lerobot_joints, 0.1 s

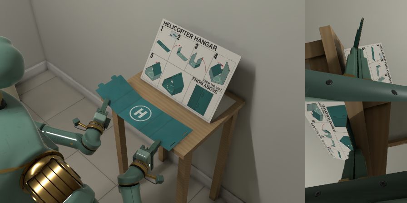R joints 28 39 -58 106 -53 -48 25, 554 -148 3, 97 25 -1, -1 -1 -100, 0. L joints 33 14 -63 90 -42 -109 15, 552 152 36, 85 48 21, 3 -43 90, 0. Torso joints 240. Base. Camera -66 -723 1008, 53 51 -68, 69 -72 -1
{"right_j1.pos": 27.5, "right_j2.pos": 39.3, "right_j3.pos": -58.3, "right_j4.pos": 106.4, "right_j5.pos": -53.4, "right_j6.pos": -48.3, "right_j7.pos": 25.4, "right_grip.pos": 0, "left_j1.pos": 33.4, "left_j2.pos": 14.4, "left_j3.pos": -63.3, "left_j4.pos": 89.5, "left_j5.pos": -41.5, "left_j6.pos": -109.1, "left_j7.pos": 15.1, "left_grip.pos": 0, "t1.pos": 240.1, "forward.pos": 0.0, "left.pos": 0.0, "turn_left.pos": 0.0}

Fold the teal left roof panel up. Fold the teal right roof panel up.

{"right_j1.pos": 27.5, "right_j2.pos": 39.3, "right_j3.pos": -58.3, "right_j4.pos": 106.5, "right_j5.pos": -53.4, "right_j6.pos": -48.3, "right_j7.pos": 25.3, "right_grip.pos": 0, "left_j1.pos": 36.3, "left_j2.pos": 15.7, "left_j3.pos": -67.7, "left_j4.pos": 89.0, "left_j5.pos": -41.4, "left_j6.pos": -111.4, "left_j7.pos": 9.5, "left_grip.pos": 0, "t1.pos": 239.5, "forward.pos": 0.0, "left.pos": 0.0, "turn_left.pos": 0.0}
